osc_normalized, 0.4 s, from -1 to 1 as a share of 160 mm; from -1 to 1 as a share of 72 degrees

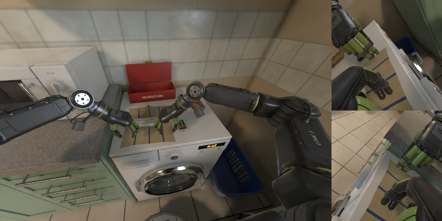R 429 -116 909, -1 1 -100, 11 99 1, 42, tips 15 18 125, 24 75 125, 6 76 125, -10 41 66, -22 39 59. L 452 69 908, 1 -1 -100, 9 100 -1, 42, tips 15 -19 124, 24 -75 125, 6 -75 125, -10 -40 66, -22 -39 60. Base. Camera 105 -22 1309, 75 -19 -64, -25 -97 0

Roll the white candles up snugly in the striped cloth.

[-0.032, 0.008, -0.060, 0.000, 0.000, 0.000, 0.12, 0.000, 0.000, 0.000, 0.000, 0.000, 0.000, 0.000, 0.000, 0.000, 0.000, 0.000, 0.000, 0.000, 0.000, 0.000, -0.029, 0.008, -0.057, 0.000, 0.000, 0.000, 0.12, 0.000, 0.000, 0.000, 0.000, 0.000, 0.000, 0.000, 0.000, 0.000, 0.000, 0.000, 0.000, 0.000, 0.000, 0.000, 0.000, 0.000, 0.000]
